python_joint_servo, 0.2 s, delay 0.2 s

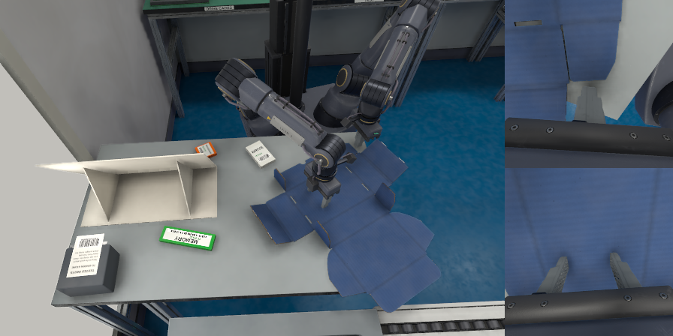R joints 0 33 26 88 -34 74 -68, 486 -117 15, 0 0 -100, 97 26 0, 60. L joints -8 13 25 117 -24 65 -36, 326 98 17, 0 0 -100, -99 -11 0, 0. Torso joints 359. Base. Camera 946 -422 891, -58 13 -81, 26 96 -4
right.servo_j([-0.007, 0.581, 0.457, 1.533, -0.591, 1.285, -1.187])
right.gripper.move(0.060)
left.servo_j([-0.148, 0.223, 0.443, 2.049, -0.427, 1.134, -0.637])
left.gripper.move(0.000)
torso.move(0.359)
base.move(0.000, 0.000, 0.000)

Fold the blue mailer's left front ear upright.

right.servo_j([0.001, 0.591, 0.452, 1.553, -0.597, 1.258, -1.185])
left.servo_j([-0.146, 0.241, 0.439, 2.052, -0.439, 1.116, -0.638])
torso.move(0.358)
